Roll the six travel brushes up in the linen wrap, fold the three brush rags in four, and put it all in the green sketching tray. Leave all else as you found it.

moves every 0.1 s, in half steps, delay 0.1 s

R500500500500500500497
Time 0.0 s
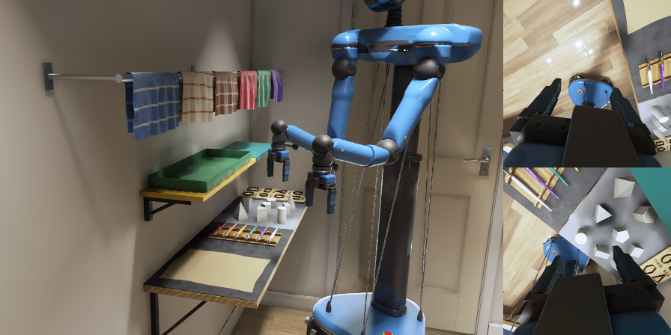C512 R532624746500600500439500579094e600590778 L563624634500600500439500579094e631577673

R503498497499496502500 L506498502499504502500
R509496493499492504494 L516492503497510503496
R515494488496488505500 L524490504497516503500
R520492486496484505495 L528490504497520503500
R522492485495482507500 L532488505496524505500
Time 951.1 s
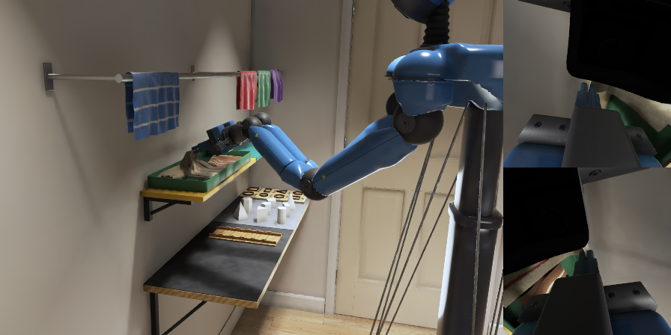C512 R457573665411543517459410511003e569598635 L450573640415542531540591489003e549583567

R524514494494500476500 L522514493494500475500
R524516494494500476500 L524516494494500476500
R524516494494500476500 L524516494493500478500
R524516494495500479500 L522518493495500479500
R522520493494500481500 L522520493495500479500
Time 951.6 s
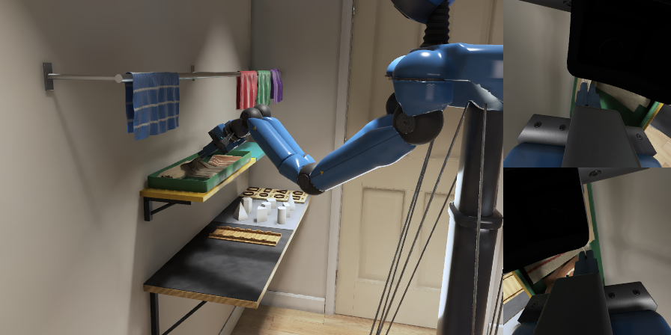C512 R463577663423562514440422517003e565595637 L456577638426562528560579483003e547579569

R521520495494500481500 L521520495494500481500
R519520494496500482500 L519520494493500483500
R517516495497500484500 L517518495495500485500
R514514496498500489500 L512514496498500489500
R508508496498500493500 L508506496
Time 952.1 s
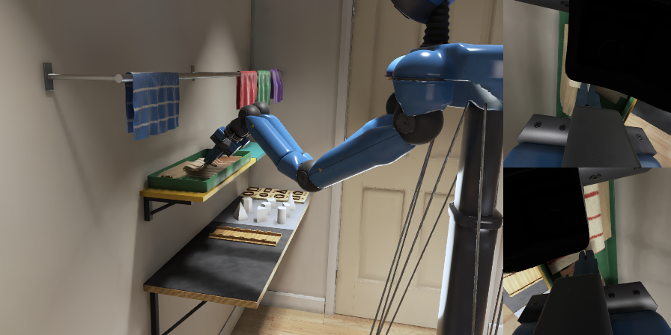C512 R468582662434574511428433520003e563593637 L461583636438574525571567480003e546577570

R503502499
hold
hold
hold
hold
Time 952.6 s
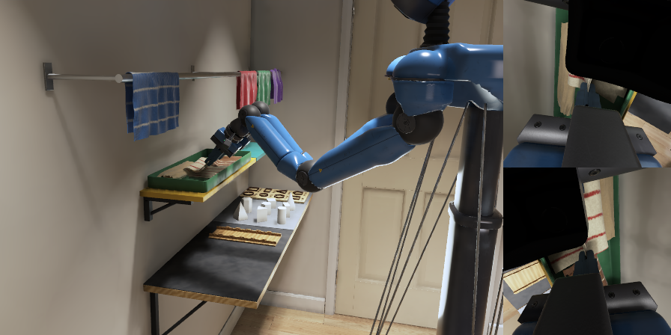C512 R469583662436576511427435520003e563593637 L462583636439575525572566480003e546577570

hold
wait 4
R507506498498500495500 L507506498498500493500
R512514496497500490500 L511514498496498488500
R515516495496500488500 L514516496495498485500
R515518493496500486500 L516516497495500485500
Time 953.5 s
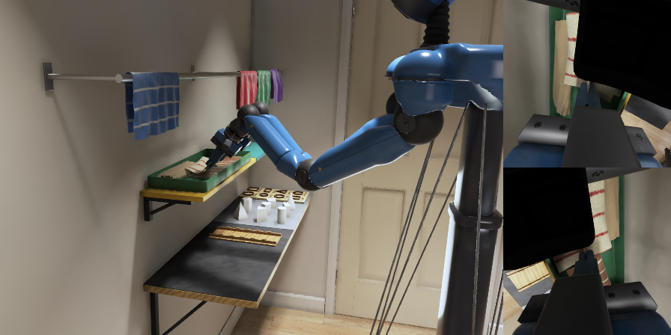C512 R471585661439579510424439521003e563593637 L464585636443579523576561479003e545576570

R515516495496500488500 L515514495496500488500
R512512496497500490500 L512512496498500489500
R511510498497500490500 L512512496498500489500
R510510497497500490500 L510510495499500491500
R507508498498500493500 L507508498499500496500
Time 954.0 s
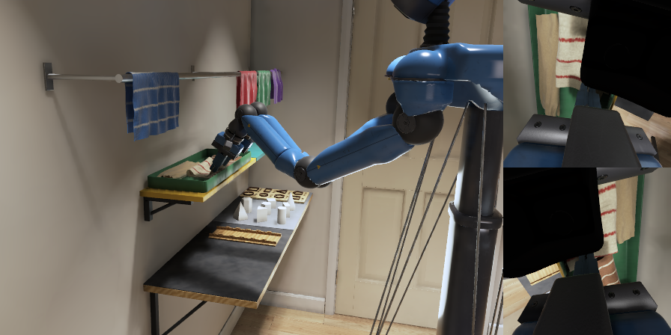C512 R474589660448585507418448523003e562592637 L467589635452585520583552477003e544574570

R505504498499500496510 L504506499499500497510
R503502499501500498506 L503502499499500497506
R498498499500500500511 L500498500501500498511
R497496501 L497496501500500500500
R496494501500500500511 L496496501500500500511
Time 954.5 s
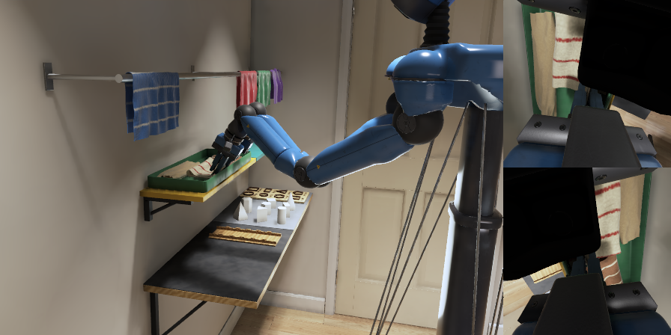C512 R475590660450586506417450523013e562592637 L468590635454587520584550477007e544574570

R496496501 L496494501
R497494501 L497492501
R502492501 L500490500
R504488499 L504488499499500502500
R505484498501500503500 L507484498
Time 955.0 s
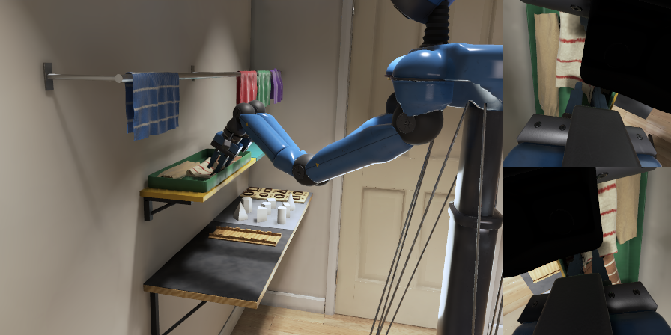C512 R474588660450586506417450523020e561590638 L467588635454587520584550477020e543573571

R507482498501500504500 L507482498501500503500
R510482497501500504500 L508482496502500505500
R510482497501500504500 L510482497501500504500
R510482495502500505500 L510482497501500504500
R512484496502500507503 L510484495502500507503
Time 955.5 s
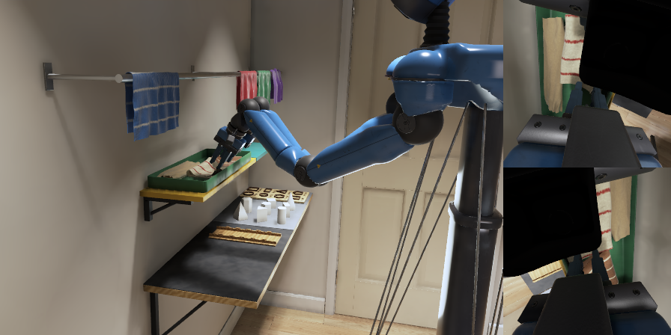C512 R476584659447584507419447523020e561591638 L469583634451585521582553478020e544574571

R512484496503500510500 L512484496503500510500
R513482494503500510500 L515484495502500511500
R513482492502500511500 L515482495502500511500
R513482492504500512500 L513482492502500511500
R515480493504500512500 L514480490504500512500
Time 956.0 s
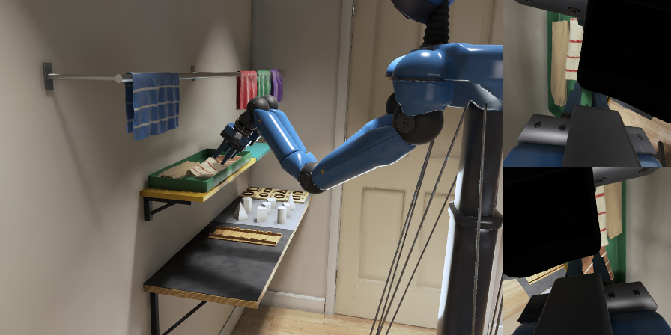C512 R480579658439579509424438522023e564594637 L473579633443579523576561479023e548579570

R517478489504500512500 L515478486504500512500
R517476487504500514500 L517474483504500514500
R520474486504500514504 L518474479504500514503
R520476486504500514500 L518476479504500514500
R517476487504500512505 L516478480504500514505
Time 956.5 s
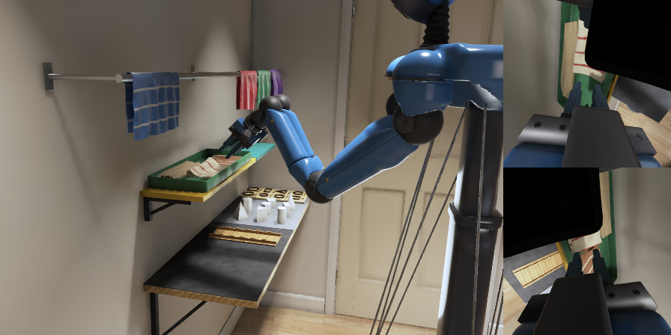C512 R485573655429570512433428519023e568598635 L477572628434570526568571481023e553585568

R514482490503500510500 L512482483503500510500
R510486491502500507500 L508484488502500507500
R504492495501500504500 L505492493
hold
hold
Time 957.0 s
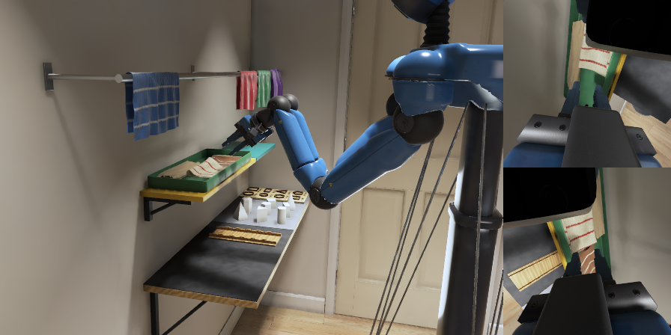C512 R487569652424564514438423517028e570600633 L480569625429565527562576483028e555589566

hold
hold
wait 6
B499504500
B496512500
R501498496 B493522500
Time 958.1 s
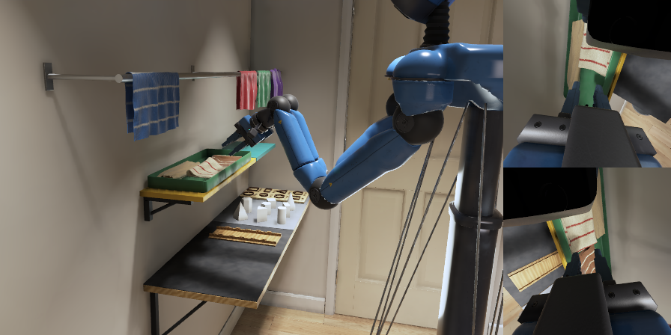C512 R487569652424564514438423518028e570600632 L480569624429565527563576482028e555589566

B491531500
B489538500
B487544501
B485548501
B485551500
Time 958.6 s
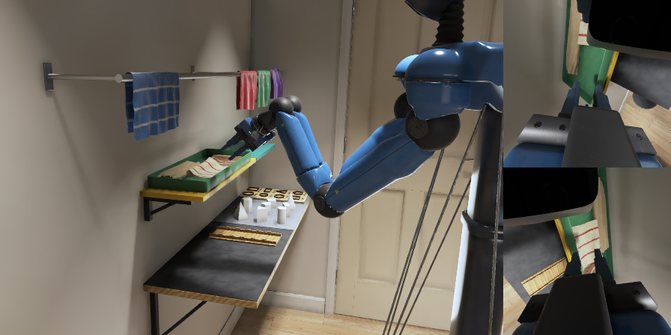C512 R488569630424564514438423517028e571600614 L480569602429565527563576483028e556589547

B484553500
B484552500
B485550500
B486548500
B487543500
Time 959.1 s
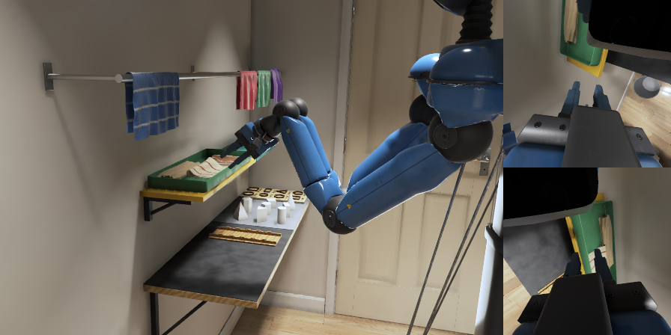C512 R489569599424564514438423517028e572600583 L482569572429565527563576483028e557589517

B489537501
B491529501
B494521500
B496512500
hold
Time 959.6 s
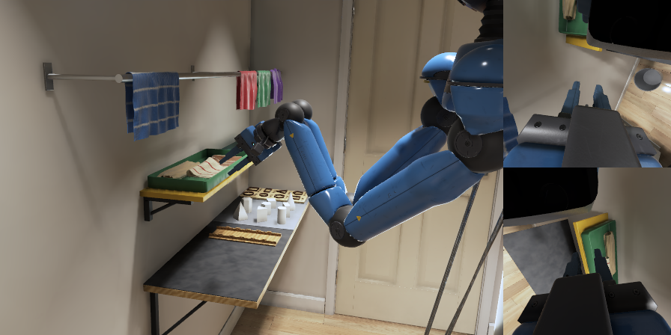C512 R490568581424564514438423517028e573600563 L482568553429565527563576483028e558589496

hold
hold
hold
hold
hold
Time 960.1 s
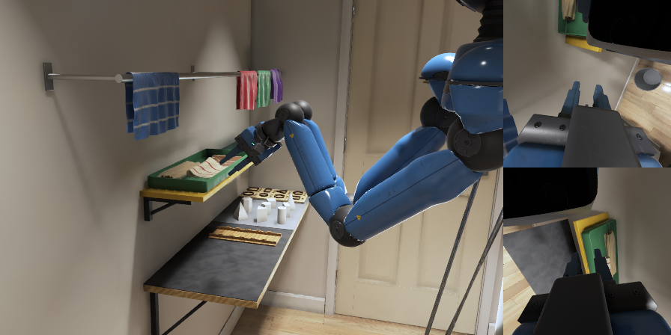C512 R490569582424564513438423517028e573600563 L482569555429565527563576483028e558589496

hold
hold
hold
hold
R500498500 L500498500
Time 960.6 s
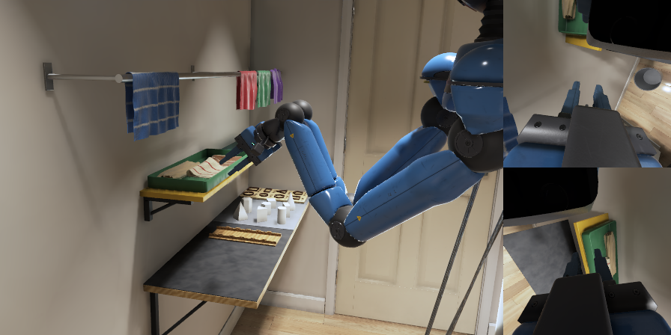C512 R490569581424564513438423517028e573600562 L482569554429565527563576483028e558589495

R501490498e500492500 L501490498e500492500
R501478498e500480500 L501478498e500480500
R501466498e500468500 L501466498e500468500
R502456501e497460501 L502456501e499460502
R502450501e495454502 L502450501e497456503
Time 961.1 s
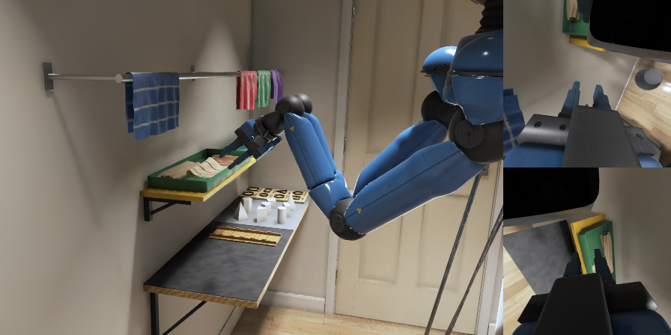C512 R490563581424564513438423517028e573596562 L482563554429565527563576483028e558585496

R500452500e496456501 L500454500e499456502
R501458498e500458500 L500458500e500460500
R501462498e502462501 L501460498e500460500
R500460500e500460500 L501460498e500462500
R500460500e500460500 L500460500e500460500
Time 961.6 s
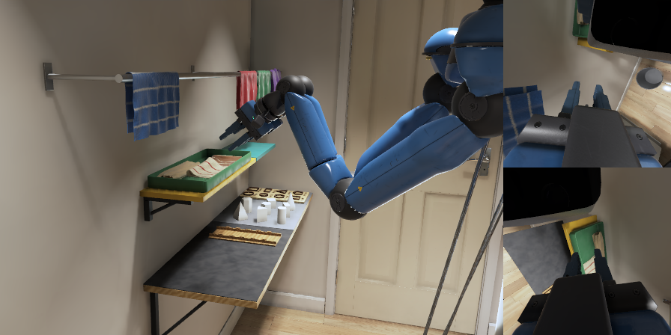C512 R490551581424564513438423517028e572584563 L482550554429565527563576483028e558573496

R502460501e500460500 L500460500e500460500
R502460501e500462500 L502460501e500462500
R500462500e500462500 L502462501e500462500
R500464500e503462499 L500464500e501462498
R501462498e503462499 L500462500e501462498
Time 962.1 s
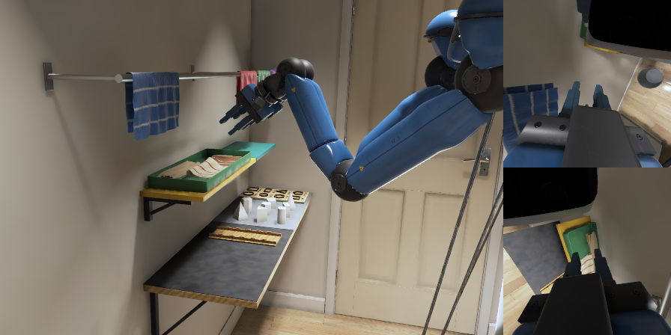C512 R490539581424564513438423517028e572573563 L482539554429565527563576483028e558562496

R501460498e500460500 L501460498e500460500
R500462500e502462501 L501462498e501462498
R500470500e507466498 L500470500e504466495
R500482500e507478498 L502482501e504478495
hold
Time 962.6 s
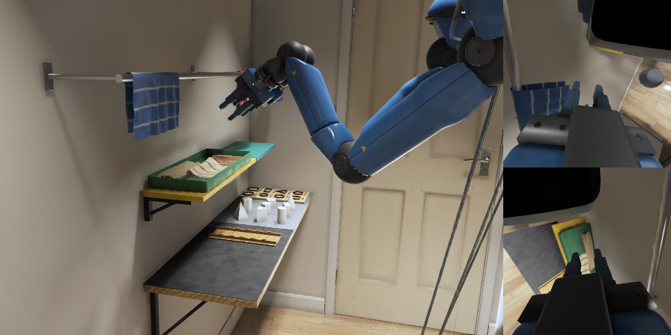C512 R490530581424564513438423517028e573562562 L482530554429565527563576483028e558551496

hold
R500498500
hold
hold
R494490494501500503500 L491490488501500503500
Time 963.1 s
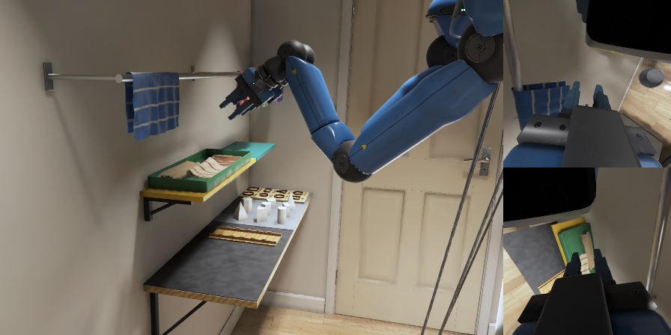C512 R490530581424564513438423517028e573561562 L482530554429565527563576483028e558550495

R488480487503502503503 L482480474500500506503
R481474483502502505500 L474474465501498509500
R477472481502502505500 L469472461501498509500
R475470480504502506500 L467470461501498509500
R473466480504502508500 L466466458502498511500
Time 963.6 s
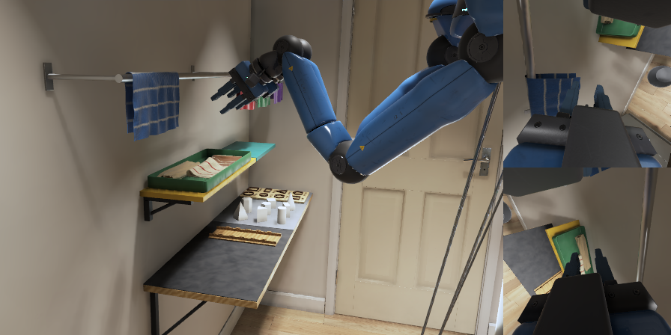C512 R485524578422561516441421516031e569559560 L476524546424560527558580484031e556550493

R472464477502502507500 L467466456501498509500
R472464477502502505503 L466466454501498509500
R473468475503502503500 L466468454
R473468474 L467470454501500504503
R473470474 L467470454
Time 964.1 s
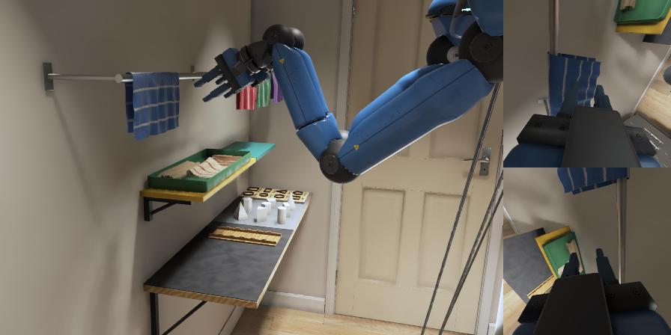C512 R477515571420557519446418515034e562553556 L467515534420554526552584486031e549549488

R472472471 L467470454500500500504
R473470469 L466470454499498497500
R472470465501500498500 L466470452
R472472465499502496500 L467470450499498497500
R473472463498502493503 L467472450497498497500
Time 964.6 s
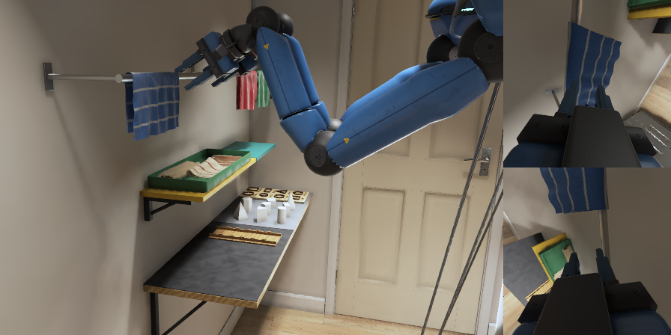C512 R469507563421558519445418515034e555545550 L457507521420554525552584486035e540544483

R473474463500502494500 L466474452497498497500
R473476467500502494500 L471476456498498495500
R476478472499502491500 L476480460498498495500
R479480476499502491500 L479484465498498495500
R480484478498500489500 L481486470498498495500
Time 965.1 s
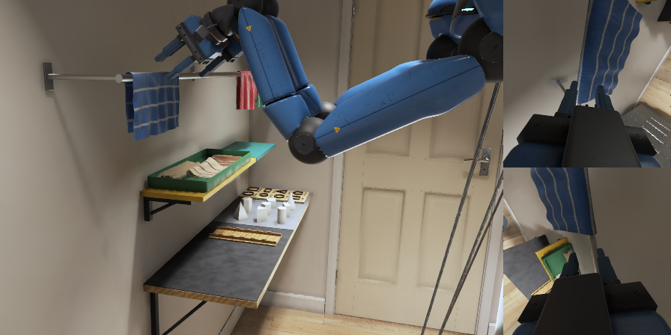C512 R462501554426564521439423517037e547533544 L449501508422558522556581484035e531536478

R479488482496500486500 L485490476496500492503
R479490482494500481500 L487492476496500488500
R481492483494500476500 L488496479496500486500
R485490484492500474500 L488496479496500486500
R486492485492500476500 L492496482496500486500
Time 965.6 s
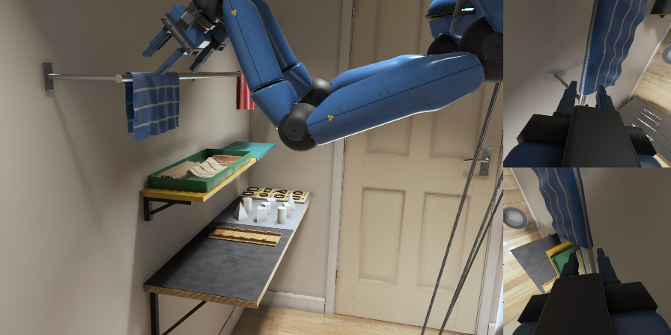C512 R456498548439577518426436521037e541518541 L444499501428567520564574482038e525529474

R490494488494500481500 L495496485496500488500
R494494492495498485500 L498496489497500490500
hold
R500498500499500497500 L501498498
hold
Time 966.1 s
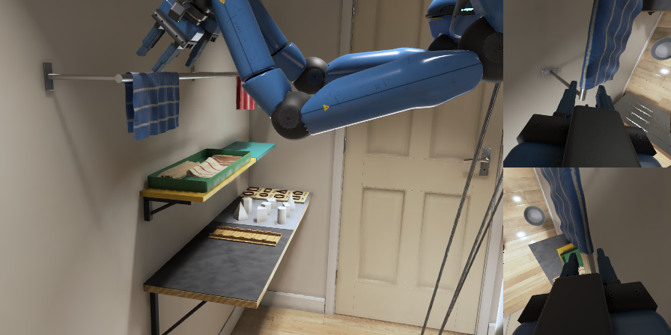C512 R454497546450586514417448523037e538504541 L443498498434573518570568480038e522523472

hold
hold
hold
R503500499
hold
hold
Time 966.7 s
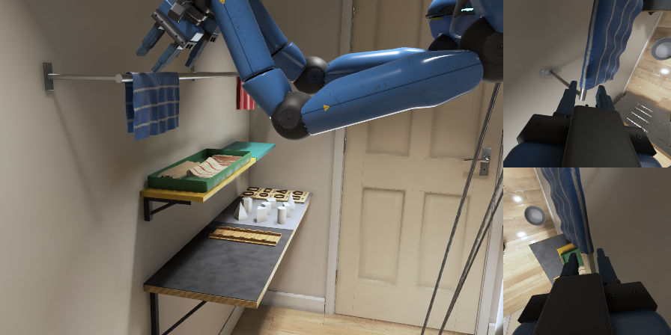C512 R454497546451586514417449523037e538504541 L443498498434573518570568480038e522523472

hold
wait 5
R496504501500500494500 L497502501499500496500
R491508501498500489500 L490506503497500490500
R489510502495500483500 L485508501497500490500
R486510504494500481500 L482508502498500489500
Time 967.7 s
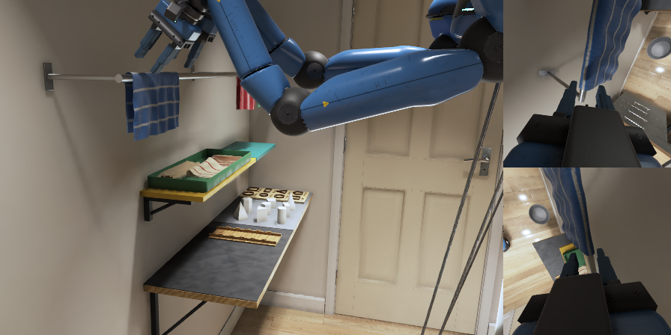C512 R452498546456589513414454524037e537501541 L441499498438576517573565479038e521521472

R486510504495500483500 L484510503498500489500
R489510502496500488500 L487510502497500490500
R493512502497500490500 L489510500498500493500
R495512502498500495500 L491510501499500496500
R497514501499500497500 L491512501499500497500
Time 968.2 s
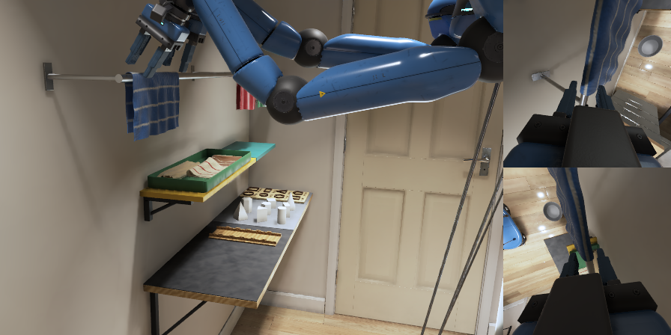C512 R449502547468594509409467525037e537487543 L437502499445582516579557478038e519515472

R496516501499500497500 L490514503497500497500
R494516500499500496500 L492514504
R496514501 L492512504499500497500
R497510501 L495510502
R499510502498500499500 L497506501501500498500
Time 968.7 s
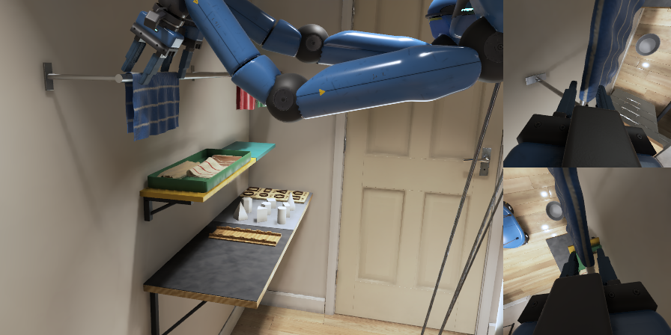C512 R447506547471595509408470526037e537484544 L434506500447584515580555477038e518514472

R500504500
R500498500500500500500 L501500498
hold
hold
L500498500
hold
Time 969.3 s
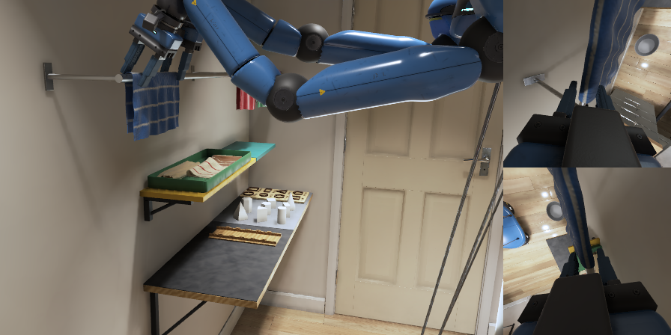C512 R447507547471595508408470526037e537484544 L434507500448584515581554477038e518514472

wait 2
R503500499
R503500499500500500492 L502498501500500500491
L500498500499500497500
R503498499501500503500
L500498500
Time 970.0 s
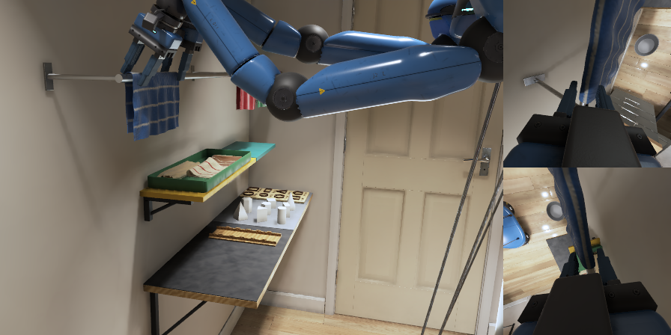C512 R447507547471596508408470526037e537485544 L434507500448584515581554477031e518513472

hold
hold
hold
hold
hold
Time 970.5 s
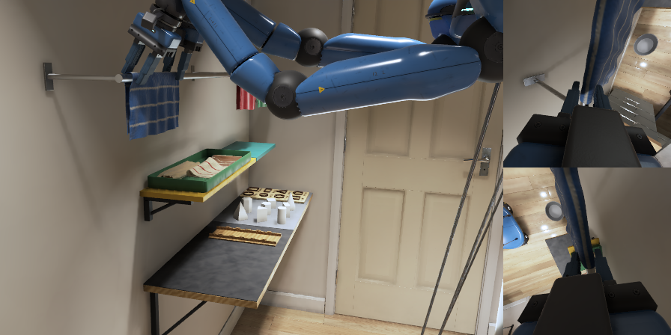C512 R447507547470595508408469526029e537487544 L434507500449585514581553477029e518512472

R500500500500500500496 L501498498500500500496
hold
hold
R502498501500500500496 L502500501
L502500501500500500496
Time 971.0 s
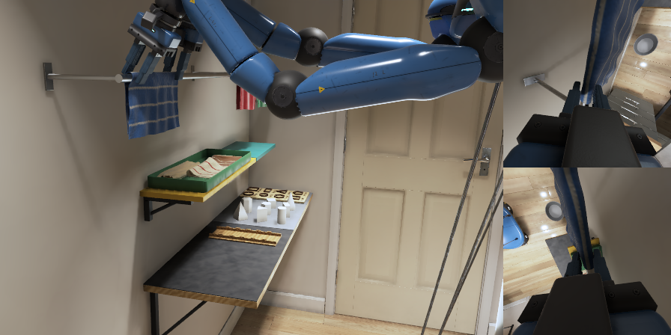C512 R447507547470595508408469526025e537486544 L434507500449585514581553477025e518512472

R502500501500500500496
L500496500500500500496
hold
hold
hold
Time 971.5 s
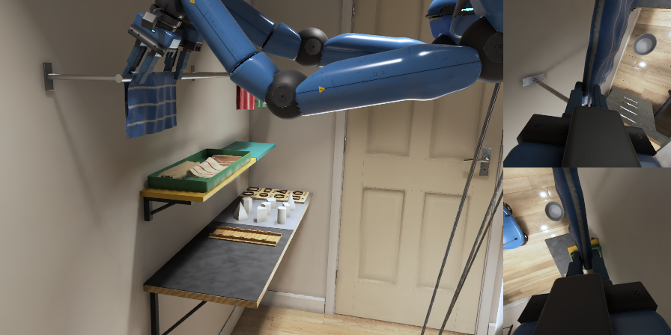C512 R447507547470595508408469525021e537486544 L434507500449585514582553477021e518512472

L500496500499500502496
hold
hold
hold
hold
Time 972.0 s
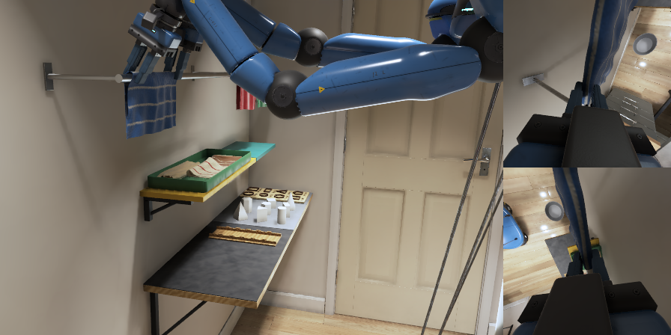C512 R447507547470595508408469525021e537486544 L434507500449585514582553477021e518512472

hold
hold
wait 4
R503498499
R503496499 L502494501
R503494499 L502492501
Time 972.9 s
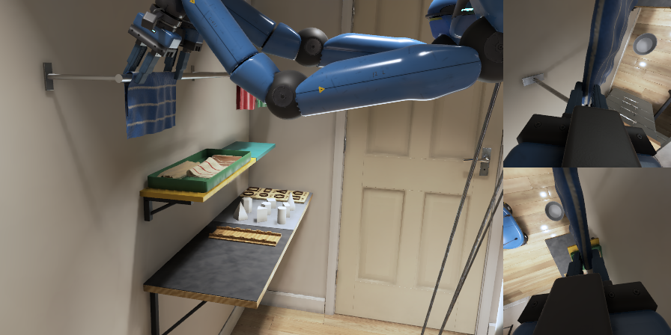C512 R447507547470595509408469525021e537486544 L434507500449585514582553477021e518512472

R504492499 L503490499
R504492499500500500496 L504490499
R504492499 L504490499
R504492499 L504490499
R504494499
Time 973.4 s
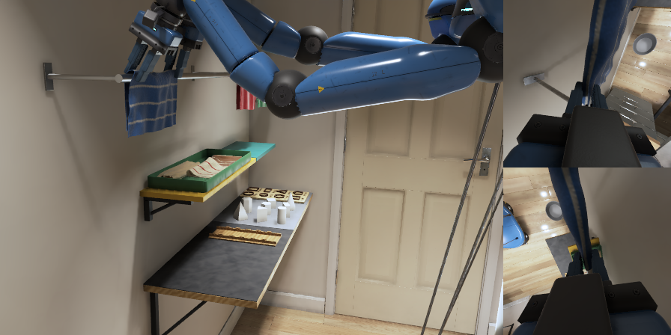C512 R448506547471595509408469525020e537485544 L435506500449585514582553477020e518512472

R503496499500500500496 L502494501500500500496
L500498500500500500496
R500500500500500500496 L500498500
R502498501
R502498501500500500497 L500498500500500500497
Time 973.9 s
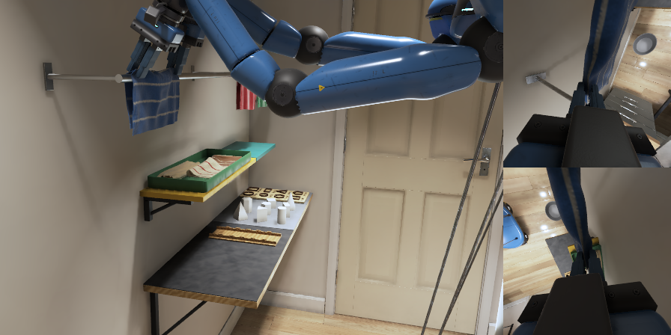C512 R448504547470595509408469525012e537485544 L435504499449585514582553477013e518512472

L502498501
R500500500499500497497 L502498501500500500497
R500498500 L501496498
R503500499 L501496498500500500497
R503498499500500500500 L503498499
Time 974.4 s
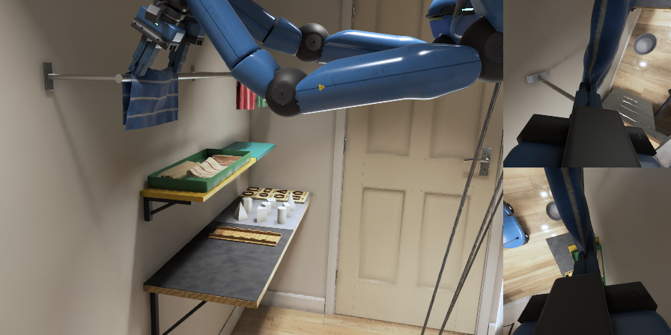C512 R449503547471595508408469525005e537484544 L436503499449585514582553477005e518511472

R501498498 L503498499
R501496498 L503498499
R503494499 L503496499
R502492501500500500497 L503494499
L502494501500500500506
